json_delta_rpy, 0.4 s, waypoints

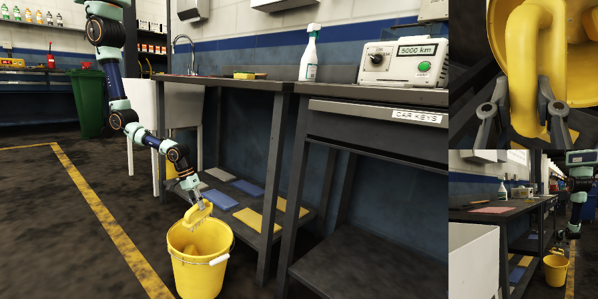R 421 173 395, 41 15 -90, -90 -8 -43, 24. Base. Camera 1139 -355 905, -71 64 -28, 66 75 5

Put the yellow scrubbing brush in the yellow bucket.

{"arm": {"position": {"x": -18.2, "y": 4.6, "z": -91.7}, "rotation": {"roll": 1.0, "pitch": -0.8, "yaw": 1.9}, "grip": 0.00}, "base": {"forward": -0.1, "left": 0.0, "turn_left": 0.0}}
